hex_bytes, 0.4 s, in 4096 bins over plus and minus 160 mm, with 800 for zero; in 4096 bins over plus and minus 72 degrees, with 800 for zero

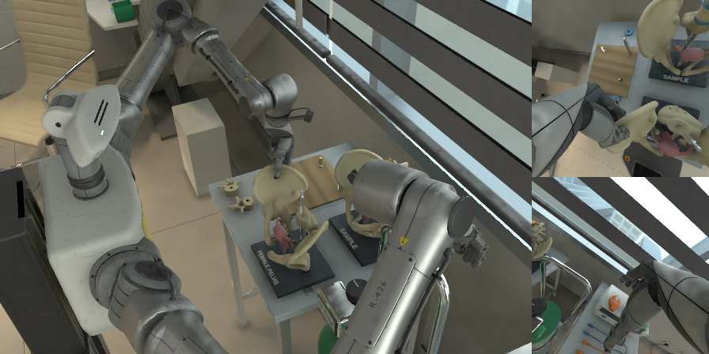R 219 653 553, 0 100 0, 93 0 37, 104, tips 9 -10 133, 25 112 135, 7 113 135, -11 113 131. L -26 894 1090, -25 79 -56, -20 -60 -77, 4, tips 16 -38 134, 26 -59 135, 7 -58 135, -12 -47 60. Base. Camera 1117, -4 64 77, 100 7 0

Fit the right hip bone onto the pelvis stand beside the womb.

8008008008008008000008008008008008008008008008008008008008077B286C800800800FFF8007FF7FF800800800800800800800800800800800800
